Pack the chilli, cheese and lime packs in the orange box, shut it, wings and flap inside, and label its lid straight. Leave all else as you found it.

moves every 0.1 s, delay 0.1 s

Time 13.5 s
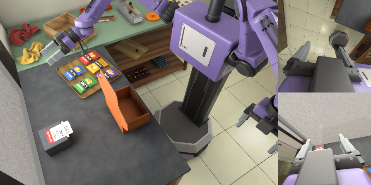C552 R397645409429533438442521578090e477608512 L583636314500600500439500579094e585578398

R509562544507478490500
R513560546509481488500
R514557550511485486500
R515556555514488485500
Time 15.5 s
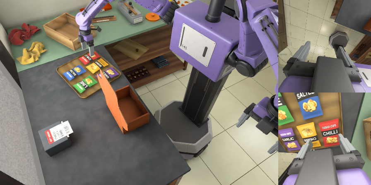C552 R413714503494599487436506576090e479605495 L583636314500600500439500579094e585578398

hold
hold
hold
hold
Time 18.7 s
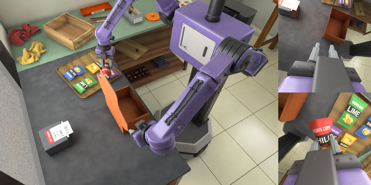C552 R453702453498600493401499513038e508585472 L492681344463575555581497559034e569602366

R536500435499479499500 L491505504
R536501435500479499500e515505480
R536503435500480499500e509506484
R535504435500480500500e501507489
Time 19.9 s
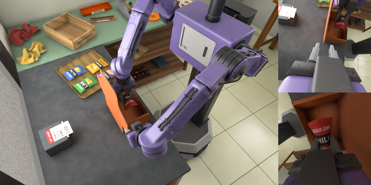C552 R480706401503600494412500453038e512593456 L489683346464572560586500551034e567608363

hold
hold
hold
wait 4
R500510498
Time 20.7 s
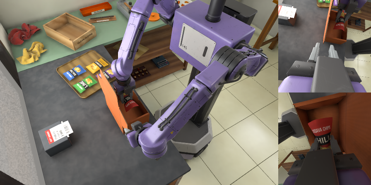C552 R481706400503600493413500451038e511594456 L489683346464572560586500551034e567608363

R500521496e491513493
R500534494e484522489
R500542493
R500547494
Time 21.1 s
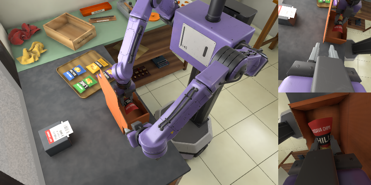C552 R481713398504600493413500451038e509597454 L489683346464572560586500551034e567608363

R500547495500500500540
R501542497500500500540
R501533498500500501538
R501521500
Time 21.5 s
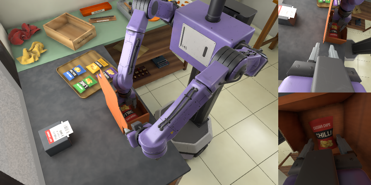C552 R481727397504600494413500451079e504607449 L489683346464572560586500551034e567608363

hold
hold
hold
R500500500
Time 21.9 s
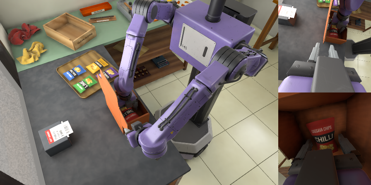C552 R481731397503600494413500451090e504610447 L489683346464572560586500551034e567608363

hold
hold
hold
R499484501
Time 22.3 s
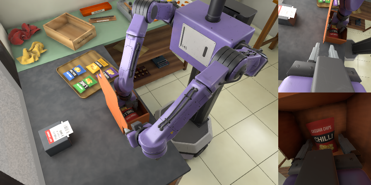C552 R481731397503600494413499451090e504610447 L489683346464572560586500551034e567608363

R498468503
R497448504500503500500
R497439507500506499500
R496437517500512499500
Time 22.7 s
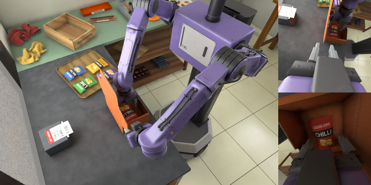C552 R480721398503600494412499452090e505605450 L489683346465572560586500551034e567608363

R493443529500517499500
R488457545500521500500
R482472556500523500500
R476484564500523500500
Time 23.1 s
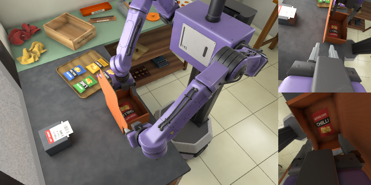C552 R478704407502600493405499468090e509592460 L489683346464572560586500551034e567608363

R471492566500523499500
R468497567501523499500
R466500566501524500500
R465502566501524500500
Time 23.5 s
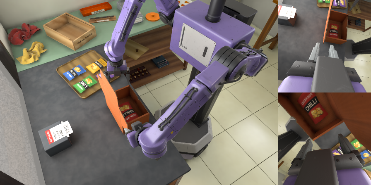C552 R469701427500600492400500493090e509585471 L489683346464572560586500551034e567608363

R464503564501523500500
R463505564500523500500
R462506564500523500500
R462508563500523500500
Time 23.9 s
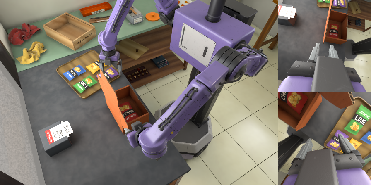C552 R459702444499600492401500515090e504584480 L489683346464572560586500551034e567608363

R461509563501523500500
R461511562501523500500
R461513562501524500500
R462516561501524501500e476515515
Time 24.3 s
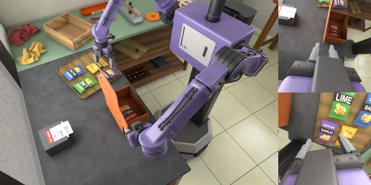C552 R445705466497600493409501542090e498586488 L489683346464572560586500551034e567608363

R463519560501524501500e475518515
R467521554501523501500e475520512
R472522547501522501500e477520511
R480519534501519500500e482517507
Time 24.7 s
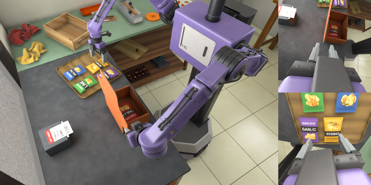C552 R433711483495600494423500563090e490591493 L489683346464572560586500551034e567608363

R488515523500515500500e488513503
Re493507501
R497504505
hold
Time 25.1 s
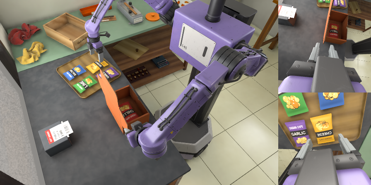C552 R429715491495600495433500575090e486595495 L489683346464572560586500551034e567608363

hold
R500500500
hold
R500501499
R499510495500499500500
R497521491500498500500
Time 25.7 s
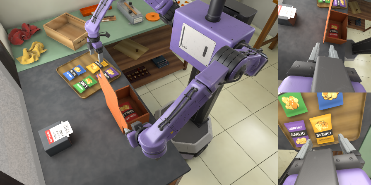C552 R429716491495600495434500575090e485596495 L489683346464572560586500551034e567608363

R497532490500497500500
R497537492500497500500
R498534496
R499527498
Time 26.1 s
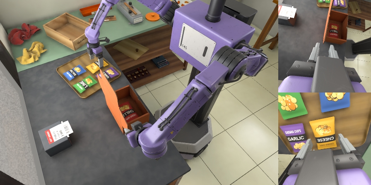C552 R428724488495600495432500573090e481601493 L489683346464572560586500551034e567608363

R499517499
R500510499
hold
hold
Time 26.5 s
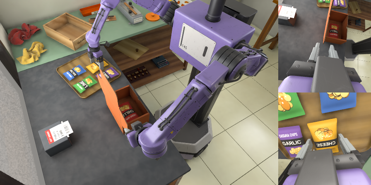C552 R428731488495600495431500573090e477606493 L489683346464572560586500551034e567608363

hold
R500500500500500500460
R500500500500500500460
R500500500500500500466
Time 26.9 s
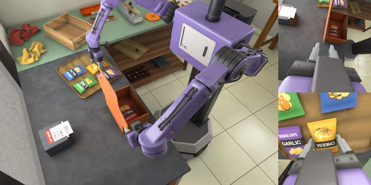C552 R428731488495600495431500573076e477607493 L489683346464572560586500551034e567608363

hold
R500498500
R502489500
R505477498500499500500
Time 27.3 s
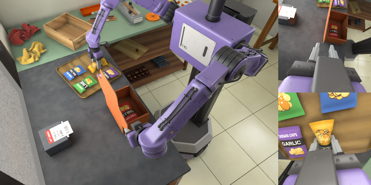C552 R428731488495600495431500573042e477607493 L489683346464572560586500551034e567608363

R512461492500494500500
R519450483500488500500
R526448472500482500500
R532452463501479500500
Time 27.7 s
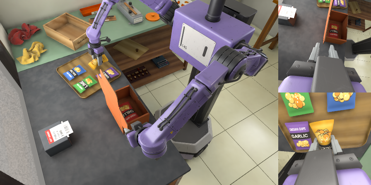C552 R431720485495600494426500568042e482599493 L489683346465572560586500551034e567608363

R536461455501477500500
R537469448500476500500
R538477444500476500500
R539482441500476499500
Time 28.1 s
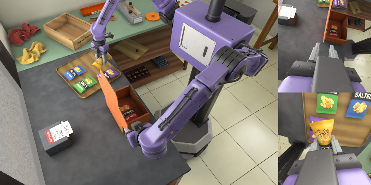C552 R442707471496600494412499548042e494588490 L489683346464572560586500551034e567608363

R538487440500476499500
R538490439500476499500e520494477
R537494438500476500500e517497475
R536496437500476500500e515500474
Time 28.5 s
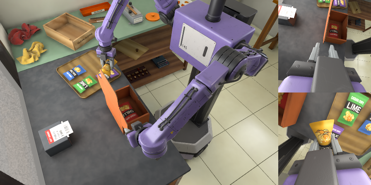C552 R452703455497600493404499527042e502584484 L489683346464572560586500551034e567608363

R535498436499476500500e512503475
R534499436499476499500
R534501435499476499500
R533503435500476499500
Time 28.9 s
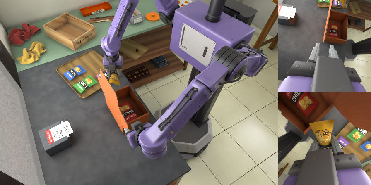C552 R465702433499600493400499498042e506584475 L489683346464572560586500551034e567608363

R532505435500476500500
R531506436500476500500
R527507440499476500500
R523508447499476499500
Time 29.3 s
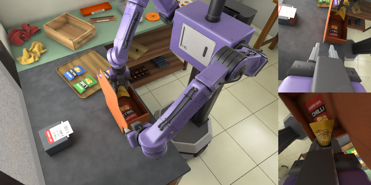C552 R475704413501600494404500472042e508588466 L489683346464572560586500551034e567608363

R516507460499480499500
R510506473499485500500
R505503486499491500500
hold
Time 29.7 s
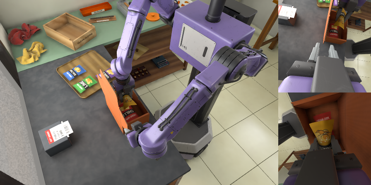C552 R480706400503600494412500453042e507594459 L489683346464572560586500551034e567608363

R501500498
hold
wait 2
R500512497
R500525494
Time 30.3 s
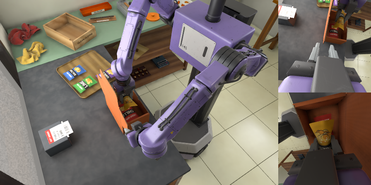C552 R481706399503600493413500451042e507595459 L489683346464572560586500551034e567608363

R500541492
R499549492500500500540
R500547494500500500540
R500539497500500500534
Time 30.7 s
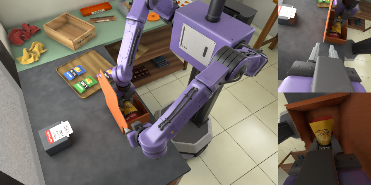C552 R481714398504600494413500451043e504601454 L489683346464572560586500551034e567608363

R500525499
hold
hold
hold
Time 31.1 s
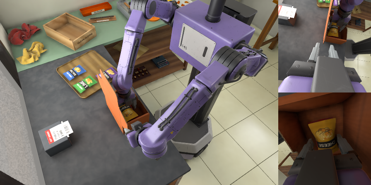C552 R480726397504600494413500451082e502608450 L489683346464572560586500551034e567608363

hold
hold
hold
hold
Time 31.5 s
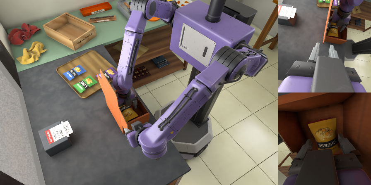C552 R480726397504600494413500451091e502608450 L489683346464572560586500551034e567608363

R500498500
R500485502
R499470504500501500500e509479510
R499453506500503500500
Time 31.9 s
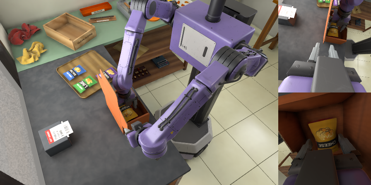C552 R480726397504600494413500451091e502607450 L489683346464572560586500551034e567608363

R499443510500507500500
R497445523500513500500
R495453538500519500500
R488468552500523500500
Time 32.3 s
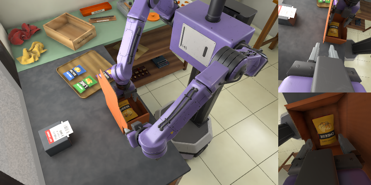C552 R480712399503600493411500454091e507597456 L489683346464572560586500551034e567608363

R481480559500524500500
R472490562500525500500
R466496560501525499500
R460500558501526499500
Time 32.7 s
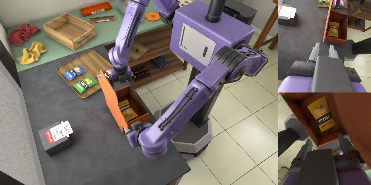C552 R475701416501600492402499479091e509587468 L489683346464572560586500551034e567608363

R456502555501526499500
R453504552500526500500e485502515
R450506549500525500500
R447508545501525501500
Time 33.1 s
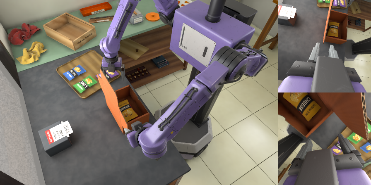C552 R461702433500600492400500507091e505585475 L489683346464572560586500551034e567608363

R445510542501525501500
R442512537501525501500
R440514533500525500500
R438518526500525500500
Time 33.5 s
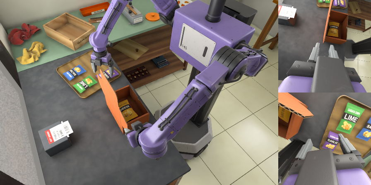C552 R445704446498600493406500534091e498589477 L489683346464572560586500551034e567608363

R438521519500525500500
R442523509501525501500
R450522501500525501500
R463518496500521501500
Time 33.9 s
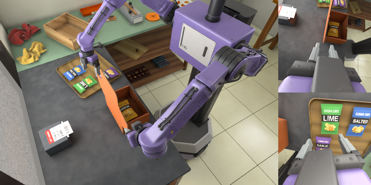C552 R425710453497600494418501558091e487600477 L489683346464572559586500551034e567608363

R476513494500516501500
hold
hold
hold
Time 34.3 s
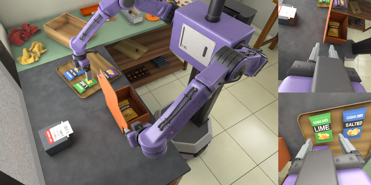C552 R416715452495600495431500573091e482609473 L489683346464572560586500551034e567608363

hold
hold
R500510494
R500521489500499500500
